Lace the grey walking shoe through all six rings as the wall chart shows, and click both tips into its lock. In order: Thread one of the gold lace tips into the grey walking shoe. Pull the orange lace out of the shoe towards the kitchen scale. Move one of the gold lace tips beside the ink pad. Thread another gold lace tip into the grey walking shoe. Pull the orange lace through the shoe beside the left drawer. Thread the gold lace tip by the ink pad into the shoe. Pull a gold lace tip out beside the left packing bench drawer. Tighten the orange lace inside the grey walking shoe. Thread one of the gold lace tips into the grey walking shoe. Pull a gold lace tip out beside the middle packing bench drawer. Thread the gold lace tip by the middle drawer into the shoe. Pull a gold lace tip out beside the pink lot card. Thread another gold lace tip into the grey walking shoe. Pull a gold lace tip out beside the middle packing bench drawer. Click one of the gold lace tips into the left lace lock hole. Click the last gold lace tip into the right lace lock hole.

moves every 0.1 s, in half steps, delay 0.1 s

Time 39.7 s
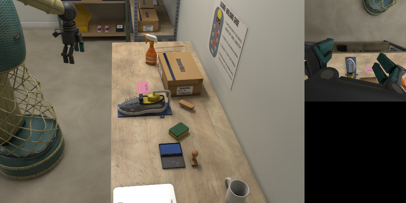C540 R408673547501600500521500598112e309559509

hold
R499494502
R500482500e500482500
R500466500e503464500
R500452503e500454500
R500446503e496454502
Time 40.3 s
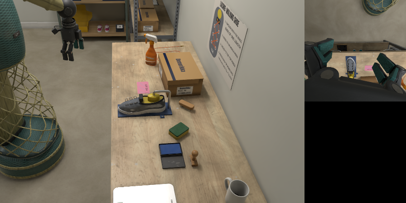C540 R408668547501600500521500598112e309555509

R500448500e496456502
R500456500e500458500
R499460502e501458498
R500458503e500458500
R499464502e503462500
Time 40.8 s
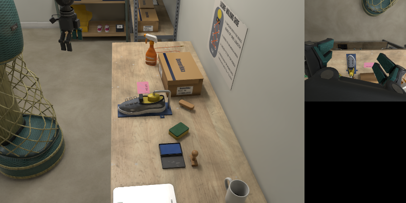C540 R408655547501600500521500598112e308543509

R500478500e506470500
hold
hold
hold
hold
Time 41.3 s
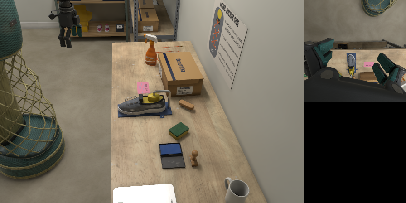C540 R408651547501600500521500598112e309537509

hold
B502500498
B508500493
B517500487
B526500479
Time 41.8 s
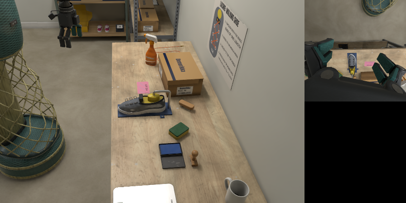C540 R408651545501600500523500597112e309537508

R504504498 B534499472
R501502498 B541499466
B549498461
R501500498 B554498456
B559498454
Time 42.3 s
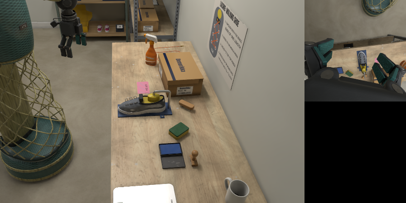C540 R417651520501600500535500594112e313537498

B562497451
B564497448
B564497450
B564497450
B562497451
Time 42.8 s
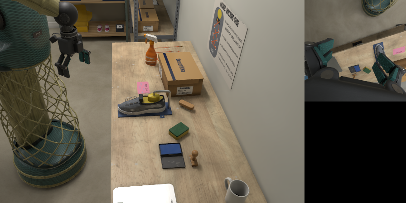C540 R425651481501600500552500586112e318537479

B559497453
B554498458
B548498463
B541498467
B533499474
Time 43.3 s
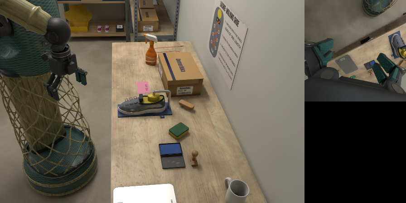C540 R425651446501600500565499576112e320537462

B525499482
B517499487
R500498506
B501500502
B500500507
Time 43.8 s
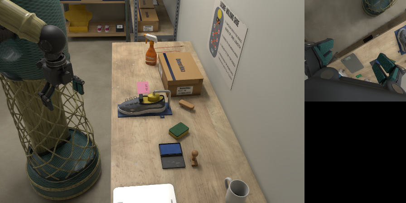C540 R425651436501600500569499573112e320537455

B500500513
B499500520
B499500526
R502498504 B500500532
B500500537
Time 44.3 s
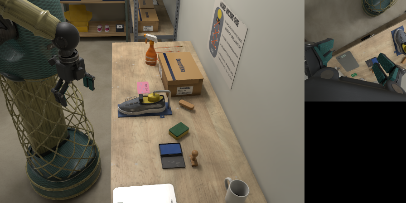C540 R436651443501600500563499578112e329537454

B499500543
R503500500 B500500548
B500500554
R503500503 B500500558
B500500563
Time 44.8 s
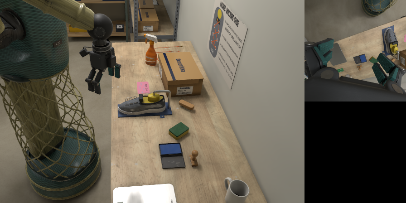C540 R461651463501600500548499588112e352537454

B500500567
B500500571
B500500574
R500498503 B500500577
B500500579
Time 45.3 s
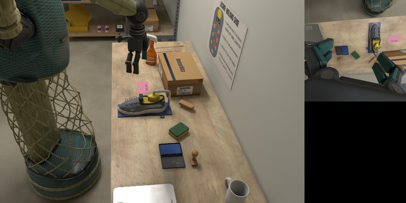C540 R491651499501600500524500597112e387537462

B500500582
B500500583
B501500583
B501499584
B500499585
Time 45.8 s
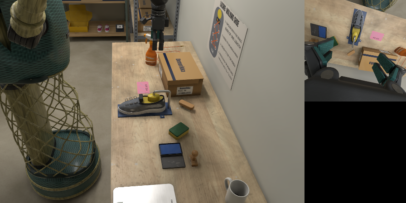C540 R512651551500600500492500600112e425536483

B500500585
B500500585
B500500583
B500500583
B500500580
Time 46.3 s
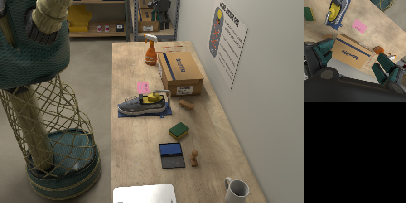C540 R516651607500600500461500592112e454536516

B500500577
B500499575
B500499571
B501499569
B501499564
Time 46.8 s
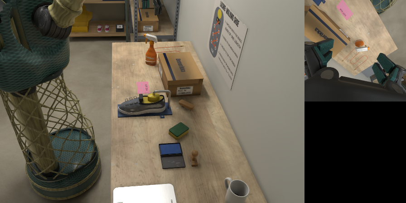C540 R504651656500600500437500578112e471536552

B500499560
R498500499 B500499555
B500499551
B500499545
B500499539
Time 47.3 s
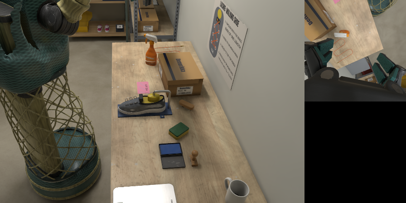C540 R486651689500600501422500562112e477536582

R501500498 B501499533
B501499528
B500499523
B500499517
R500498497 B500499510
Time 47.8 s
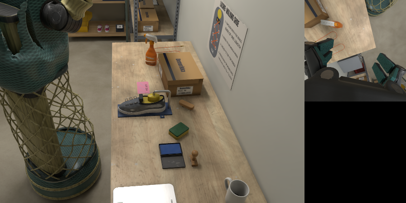C540 R475651705500600501415500553112e477536598

hold
hold
hold
hold
hold
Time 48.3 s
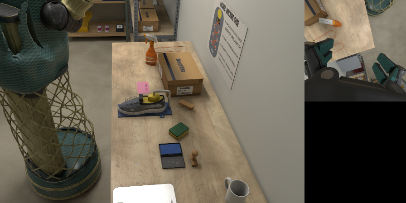C540 R474651706500600501415500552112e477537600

B500500500
R500500500
R502502501500496500500
R503504505500492500500
R508506509502488501500
R512508510502486501500
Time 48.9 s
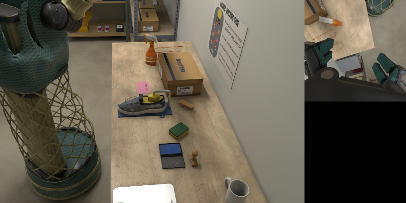C540 R474651707500600501413500550112e477537601

R515512510502482501500
R515514513502478501500
R518516515502474501500
R523518516502472501500
R527522517503468503500
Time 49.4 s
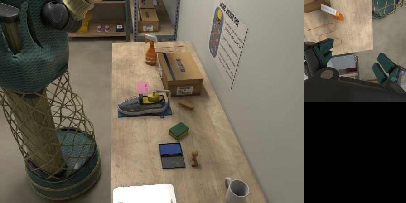C540 R479655710498600502405498532112e483543602

R530526517503466503500
R534526518504464501500
R534528518504462501500
R538532516504460501500
R544536516504458501500
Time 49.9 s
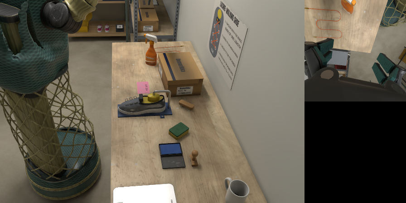C540 R487662715496600503400496500112e493553604

R548540514504458501500
R551544511506456500500
R552544510506456500500
R556546505506456500500
R557550501506454500500e539562491
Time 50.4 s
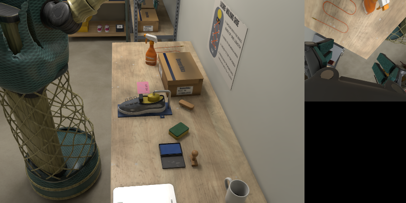C540 R501673719493600505409496459112e503567606

R561552496506454500500e539566488
R563554493505456497500e534562487
R563554490505458497500e532560487
R564556486504458498500e530560486
R565556481504458498500e527558483
